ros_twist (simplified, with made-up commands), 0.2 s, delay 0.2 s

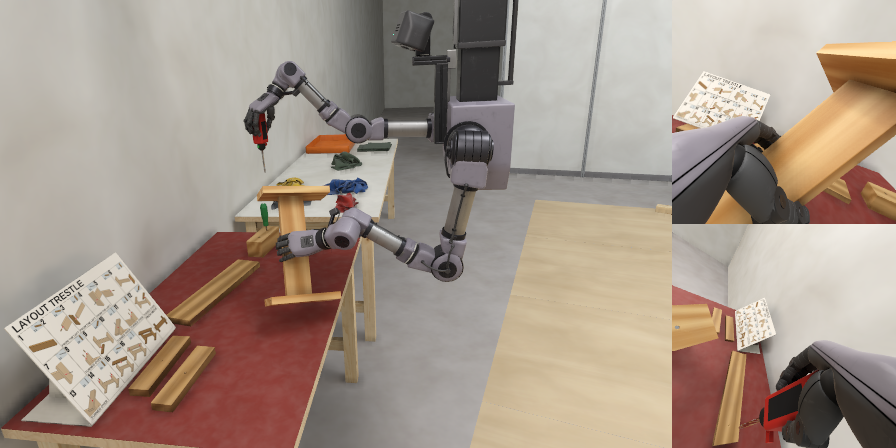R 717 -117 548, 13 -5 -99, 68 73 6, 32, tips -6 21 121, 22 64 124, 5 71 125, -14 79 122, -32 66 109. L 565 169 236, 44 -72 -53, -89 -43 -16, 71, tips 16 -5 124, 25 -91 126, 5 -89 125, -15 -92 121, -38 -94 107. Base. Camera 213 1514 801, 15 -93 -34, -99 -14 -6

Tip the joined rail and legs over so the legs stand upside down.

right_twist: {linear: {x: 0.000, y: 0.000, z: 0.000}, angular: {x: 0.00, y: 0.00, z: 0.00}}
right_gripper: {position: 0.017}
right_thumb: {thumb_x: 0.000, thumb_y: 0.000, thumb_z: 0.000}
right_index: {index_x: 0.000, index_y: 0.000, index_z: 0.000}
right_middle: {middle_x: 0.000, middle_y: 0.000, middle_z: 0.000}
right_ring: {ring_x: 0.000, ring_y: 0.000, ring_z: 0.000}
right_little: {little_x: 0.000, little_y: 0.000, little_z: 0.000}
left_twist: {linear: {x: -0.099, y: 0.140, z: 0.006}, angular: {x: 0.51, y: -0.04, z: 0.45}}
left_gripper: {position: 0.056}
left_thumb: {thumb_x: 0.000, thumb_y: 0.000, thumb_z: 0.000}
left_index: {index_x: 0.000, index_y: 0.000, index_z: 0.000}
left_middle: {middle_x: 0.000, middle_y: 0.000, middle_z: 0.000}
left_ring: {ring_x: 0.000, ring_y: 0.000, ring_z: 0.000}
left_little: {little_x: 0.000, little_y: 0.000, little_z: 0.000}
cmd_vel: {linear: {x: 0.000, y: 0.000}, angular: {z: 0.00}}
